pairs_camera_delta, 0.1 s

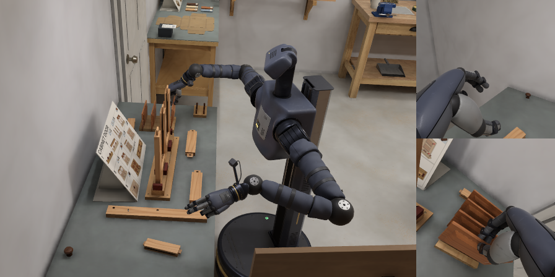R -190 -194 2241, -11 82 56, -99 -10 -5, 1, tips 15 37 123, 23 53 125, 6 53 125, -10 41 57, -22 41 53. L -47 242 1462, -80 44 41, 44 -5 90, 65, tips 15 -7 124, 23 -86 125, 6 -86 125, -10 -40 66, -21 -39 59. Base. Camera 1268, 5 -82 -56

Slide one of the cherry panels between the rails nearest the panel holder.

R: position x=+28 y=-33 z=-21 rotation rx=+0.8 ry=-5.1 rz=+3.1 grip=-1 thumb thumb_x=+2 thumb_y=+18 thumb_z=-7 index index_x=-2 index_y=-10 index_z=-4 middle middle_x=+0 middle_y=-9 middle_z=-5 ring ring_x=+0 ring_y=+0 ring_z=-1 little little_x=+0 little_y=+1 little_z=-2 | L: position x=+1 y=+0 z=+0 rotation rx=+0.0 ry=+0.0 rz=+0.0 grip=+1 thumb thumb_x=+0 thumb_y=+0 thumb_z=+0 index index_x=+0 index_y=-1 index_z=+0 middle middle_x=+0 middle_y=-1 middle_z=+0 little little_x=+0 little_y=+0 little_z=+0 | base forward=+0 left=+0 turn_left=+0.0
